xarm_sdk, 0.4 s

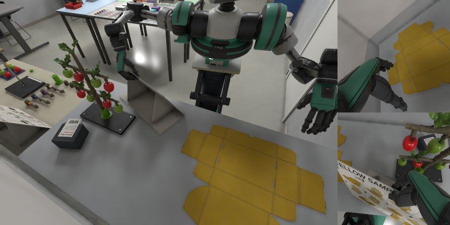R 355 -365 1026, -24 55 -80, 80 -36 -48, 0, tips 16 42 124, 20 54 126, 5 53 125, -12 52 122, -28 50 109. L 414 362 1000, 0 0 -100, -100 0 0, 96, tips 15 12 123, 21 -106 124, 4 -106 125, -13 -107 122, -28 -104 102. Base. Camera 925 25 1497, -61 -25 -75, -31 95 -6
right.set_servo_cartesian([354.5, -365.4, 1026.4, -148.8, -21.1, 53.7])
right.set_gripper_position(0)
right.move_thumb(15.7, 42.0, 124.0)
right.move_index(20.3, 53.8, 125.8)
right.move_middle(5.2, 53.2, 124.8)
right.move_ring(-12.0, 51.7, 122.1)
right.move_little(-27.6, 50.4, 109.2)
left.set_servo_cartesian([413.8, 361.8, 999.6, 180.0, 0.0, -90.0])
left.set_gripper_position(850)
left.move_thumb(15.0, 12.0, 123.1)
left.move_index(21.1, -105.6, 124.2)
left.move_middle(4.0, -106.2, 125.3)
left.move_ring(-12.6, -106.9, 121.5)
left.move_little(-28.1, -104.4, 102.2)
base.move(0.0, 0.0, 0.0)

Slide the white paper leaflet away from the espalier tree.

right.set_servo_cartesian([356.1, -351.6, 1027.1, -148.7, -20.9, 39.7])
right.move_thumb(21.5, 82.8, 99.0)
right.move_index(19.4, 29.2, 113.5)
right.move_middle(5.1, 42.5, 119.1)
right.move_ring(-11.8, 45.7, 119.1)
right.move_little(-26.6, 49.8, 108.7)
left.set_servo_cartesian([414.2, 361.9, 999.3, 180.0, 0.0, -90.0])
